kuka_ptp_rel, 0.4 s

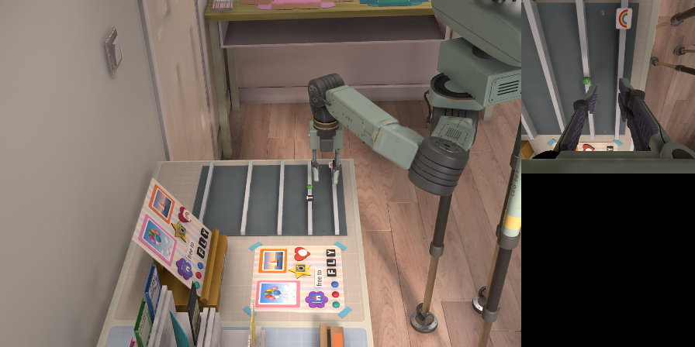R joints -56 106 74 136 68 90 30, 531 -84 63, 0 1 -100, -93 37 0, 34. Torso joints 558. Base. Camera 1050 1100 1031, -22 -77 -60, -95 32 -6

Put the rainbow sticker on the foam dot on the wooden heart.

PTP_REL {A1 11.78, A2 3.50, A3 0.87, A4 2.77, A5 -1.51, A6 -4.30, A7 -13.98}
